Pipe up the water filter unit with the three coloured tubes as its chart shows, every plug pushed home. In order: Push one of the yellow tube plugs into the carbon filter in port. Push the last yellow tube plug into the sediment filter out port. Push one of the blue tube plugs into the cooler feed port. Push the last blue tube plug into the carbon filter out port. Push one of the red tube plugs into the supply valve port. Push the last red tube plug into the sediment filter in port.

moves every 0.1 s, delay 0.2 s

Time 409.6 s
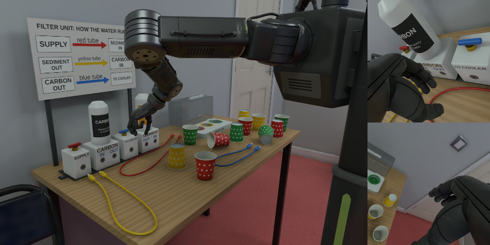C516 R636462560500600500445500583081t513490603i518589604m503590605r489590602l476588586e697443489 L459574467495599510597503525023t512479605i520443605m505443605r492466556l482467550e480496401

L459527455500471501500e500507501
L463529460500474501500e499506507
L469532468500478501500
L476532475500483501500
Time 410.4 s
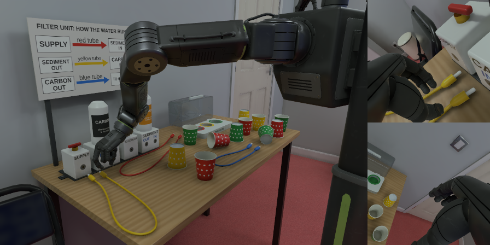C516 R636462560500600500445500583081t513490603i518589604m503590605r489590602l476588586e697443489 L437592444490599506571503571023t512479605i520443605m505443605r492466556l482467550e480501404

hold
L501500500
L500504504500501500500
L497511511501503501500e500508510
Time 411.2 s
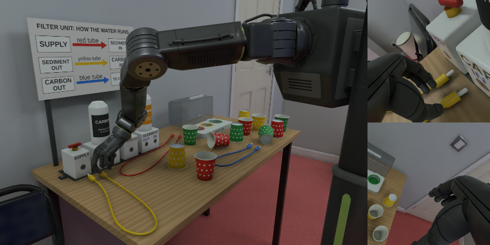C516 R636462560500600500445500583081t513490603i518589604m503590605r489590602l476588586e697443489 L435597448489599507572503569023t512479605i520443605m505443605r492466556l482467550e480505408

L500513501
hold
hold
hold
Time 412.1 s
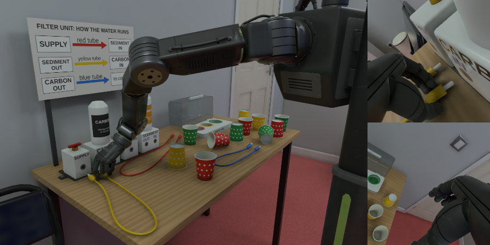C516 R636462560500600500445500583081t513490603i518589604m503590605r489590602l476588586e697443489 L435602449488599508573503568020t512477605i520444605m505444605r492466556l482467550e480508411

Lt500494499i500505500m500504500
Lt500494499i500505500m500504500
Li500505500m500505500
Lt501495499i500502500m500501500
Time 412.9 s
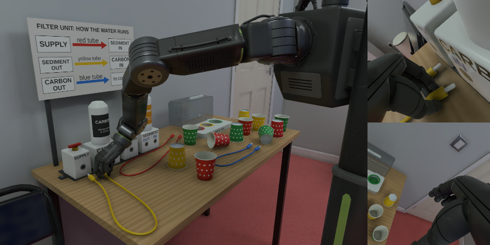C516 R636462560500600500445500583081t513490603i518589604m503590605r489590602l476588586e697443489 L435602449488599508573503568010t512472605i520449606m505450605r492466554l482467549e480508411

Lm500510496r500500498l501500498
Lr500500498
Lr500500498l500500498
hold
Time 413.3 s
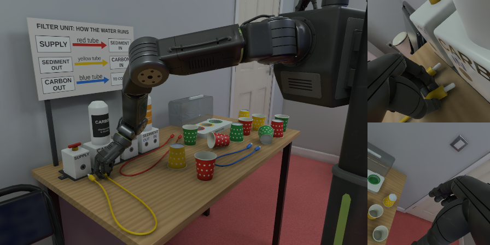C516 R636462560500600500445500583081t513490603i518589604m503590605r489590602l476588586e697443489 L435602449488599508573503568009t512471604i521450605m505450605r492467552l483467547e480508411

Lr500500498l500500498
L503497496501501499500
L508491490501502498500
L511485485504502495500t502481493i498510497m499508497r500499498l500499499
L512481485508502491500t502484494i498509497m499507497
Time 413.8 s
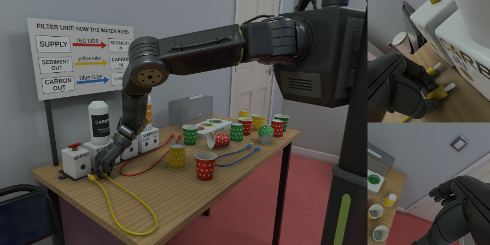C516 R636462560500600500445500583081t513490603i518589604m503590605r489590602l476588586e697443489 L436601448489599508574502568009t512471604i521450605m505450605r492467549l482467544e480508409

L510480488514501486500t502482493m499508496l500499499
L508483493520500482500t503480492i497511495m500510495r500499499l500499499
L505485498525498479500t503478491i497513495
L503488501528497477500
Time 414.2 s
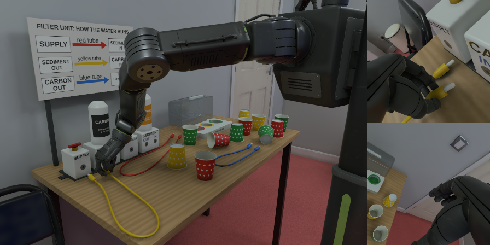C516 R636462560500600500445500583081t513490603i518589604m503590605r489590602l476588586e697443489 L440596445502598521574484566009t512471604i520449605m505450605r492466548l482466543e481503396

L502490504530496477500i498512496r499499499
L502492505530495478500
L502495506528494480500
L501498507524493484500
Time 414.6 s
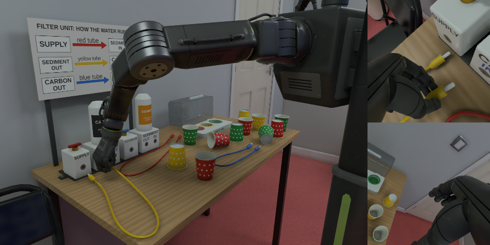C516 R636462560500600500445500583081t513490603i518589604m503590605r489590602l476588586e697443489 L442592446524583550562447558009t512471604i519449605m506450605r491465547l482465543e484502387

L498504508519493488500
L496510510513494492500
L496511509508496495500t502482493i499511496m499509496r500499500
L498508506t502484494i499510496m499508496
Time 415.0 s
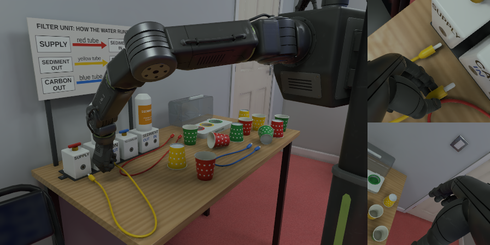C516 R636462560500600500445500583081t513490603i518589604m503590605r489590602l476588586e697443489 L442592450531564570548426546009t512471604i519449606m506450605r491465547l482465543e484503387

Lt502485495i499509497m499507497
hold
hold
hold
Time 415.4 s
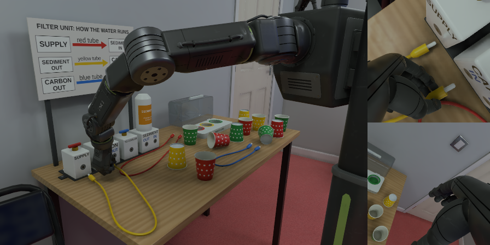C516 R636462560500600500445500583081t513490603i518589604m503590605r489590602l476588586e697443489 L441595452531561573546423545009t512472605i520450605m505450605r491464547l482465543e484505390

hold
hold
L501499499
hold
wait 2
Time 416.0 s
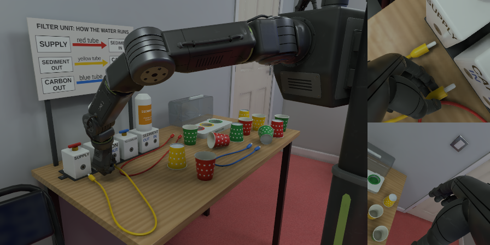C516 R636462560500600500445500583081t513490603i518589604m503590605r489590602l476588586e697443489 L441595452531561573546423545009t512472605i520450605m505450605r491464547l482465543e484505390

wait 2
L498498502498499498500
L496498504495498495500
L493498507494498493500
L493498507493498492500e493502525
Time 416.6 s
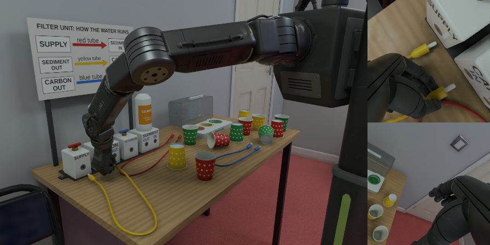C516 R636462560500600500445500583081t513490603i518589604m503590605r489590602l476588586e697443489 L440594452532562572544423547009t512472605i520450605m505450605r491464547l482465543e483505391

L492498508493498493500
L493497507493498493500
L494498506
L495498505
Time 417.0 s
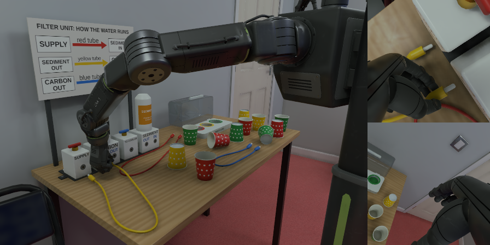C516 R636462560500600500445500583081t513490603i518589604m503590605r489590602l476588586e697443489 L438594454536564568536424554009t512472605i520450605m505450605r491464547l482465543e481506399

L496499504
L497499503
L498499502
hold
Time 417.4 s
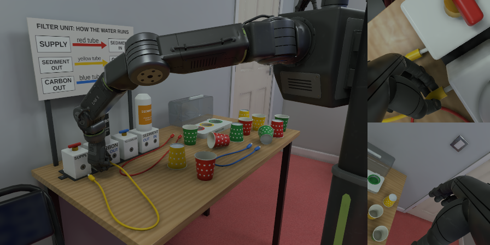C516 R636462560500600500445500583081t513490603i518589604m503590605r489590602l476588586e697443489 L436594456537565567534424555009t512472605i520450605m505450605r491464547l482465543e481507402

hold
hold
hold
hold
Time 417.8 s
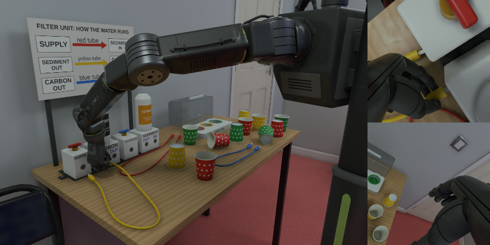C516 R636462560500600500445500583081t513490603i518589604m503590605r489590602l476588586e697443489 L436594456537565567534424555009t512472605i520450605m505450605r491464547l482465543e481507403

hold
Lt502483494
Lt502484494
hold
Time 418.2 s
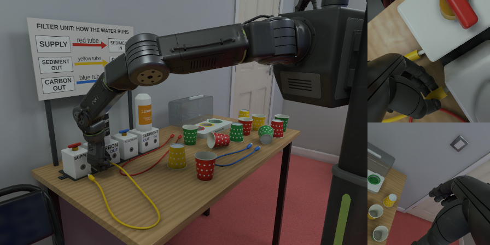C516 R636462560500600500445500583081t513490603i518589604m503590605r489590602l476588586e697443489 L436594456537565567534424555009t512472605i520450605m505450605r491464547l482465543e481507403

hold
hold
hold
L500499500
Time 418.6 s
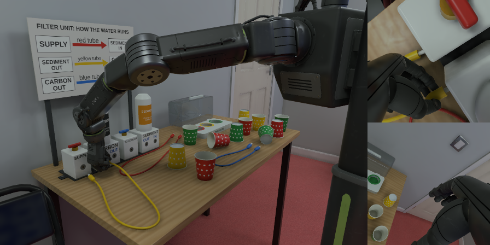C516 R636462560500600500445500583081t513490603i518589604m503590605r489590602l476588586e697443489 L436594456537565567534424555009t512472604i520450605m505450605r491464547l482465543e481507403

L499499501
L497498503
L497498504
L496498505t503482493i498510496
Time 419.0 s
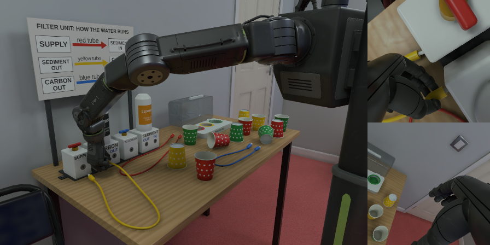C516 R636462560500600500445500583081t513490603i518589604m503590605r489590602l476588586e697443489 L435594456537565567534424555009t512471604i520450605m505450605r491464547l482465543e481507404

L496499505t503480492i498511495m500509496
L495498506t504478491i498512495m500510495
L496498505
L501499500500500500500
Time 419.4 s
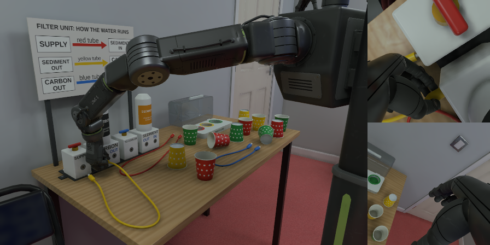C516 R636462560500600500445500583081t513490603i518589604m503590605r489590602l476588586e697443489 L434594457537565566534424556009t511471604i519450605m505450605r491464547l482465543e480508406

hold
hold
hold
hold
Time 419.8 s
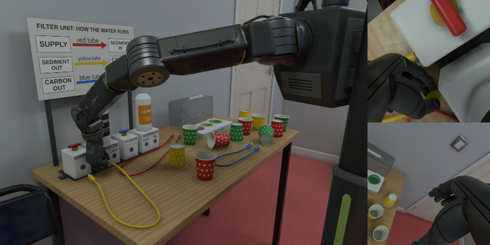C516 R636462560500600500445500583081t513490603i518589604m503590605r489590602l476588586e697443489 L434594457537565566534424556009t511471604i519450605m505450605r491464547l482465543e480508406

hold
L500498502
L498497503t506469484i497517492m499515492
L497497505t507464479i497520491m499518490
L496497506t508463478i498521490
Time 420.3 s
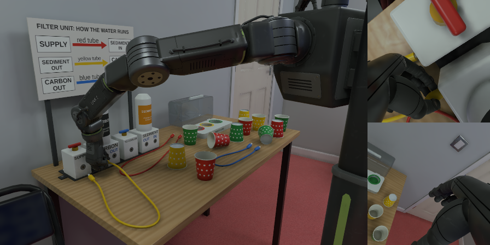C516 R636462560500600500445500583081t513490603i518589604m503590605r489590602l476588586e697443489 L434594457537565566534424556009t511471604i519450605m505450605r491464547l482465543e480508406

L496497506m500519490
L495496506t509464479
L495495506
L495495507t508464478i498520491
